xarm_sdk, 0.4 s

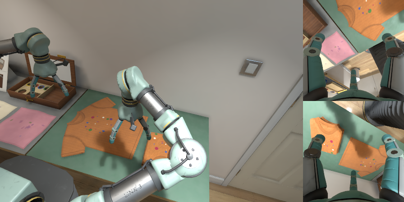R 425 -248 277, 0 0 -100, 0 100 0, 142, tips 0 -82 147, 71 41 147, -71 41 147. L 504 195 286, 0 0 -100, 0 -100 0, 142, tips 0 82 147, 71 -41 147, -71 -41 147. Base. Camera -4 -433 819, 75 19 -63, 32 -94 10
right.set_servo_cartesian([424.5, -248.4, 276.6, 179.8, -0.2, -180.0])
right.set_gripper_position(850)
right.move_thumb(0.0, -81.8, 146.7)
right.move_index(70.7, 40.8, 146.7)
right.move_middle(-70.7, 40.8, 146.7)
left.set_servo_cartesian([503.5, 195.1, 286.5, -179.9, 0.0, 0.0])
left.set_gripper_position(850)
left.move_thumb(0.0, 82.0, 146.6)
left.move_index(71.1, -41.1, 146.5)
left.move_middle(-71.1, -41.1, 146.5)
base.move(0.0, 0.0, 0.0)

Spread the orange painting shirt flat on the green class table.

right.set_servo_cartesian([424.7, -248.2, 276.7, 179.9, -0.2, -180.0])
left.set_servo_cartesian([503.7, 195.5, 286.3, -180.0, 0.1, 0.0])
base.move(35.5, -61.7, 4.1)
